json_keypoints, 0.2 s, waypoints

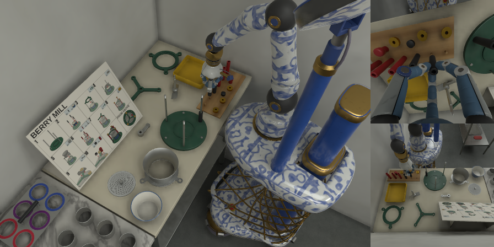R 375 12 98, 1 0 -100, 47 88 0, 11, tips 0 -11 146, 13 8 146, -11 6 146. Base. Camera -192 838 1222, 38 -44 -82, -75 -66 1
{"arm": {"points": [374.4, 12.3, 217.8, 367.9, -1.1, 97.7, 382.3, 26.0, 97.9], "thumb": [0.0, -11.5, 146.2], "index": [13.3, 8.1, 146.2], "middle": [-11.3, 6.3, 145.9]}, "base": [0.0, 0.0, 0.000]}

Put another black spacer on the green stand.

{"arm": {"points": [370.9, 22.5, 255.6, 367.0, 13.8, 135.5, 376.1, 31.6, 135.6], "thumb": [0.0, 3.5, 137.9], "index": [-6.0, -3.9, 133.8], "middle": [7.6, -3.0, 133.8]}}
